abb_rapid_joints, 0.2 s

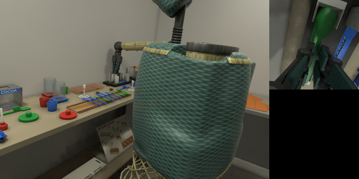R joints 111 38 65 77 -66 -82 106, 885 -262 105, -3 9 -100, -96 -29 0, 10. Torso joints 538. Base. Camera -468 664 404, 73 -63 -26, -63 -77 10
MoveAbsJ [111.3,38.4,65.4,76.7,-65.9,-82.2,105.9], vmax, fine, tool0;
g_MoveTo 10.0;
Set_torso [538.1];
Set_base [0.0,0.0,0.0];

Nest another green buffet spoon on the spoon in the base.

MoveAbsJ [110.5,38.2,64.3,78.4,-69.1,-80.4,107.5], vmax, fine, tool0;
g_MoveTo 7.0;
Set_torso [539.0];
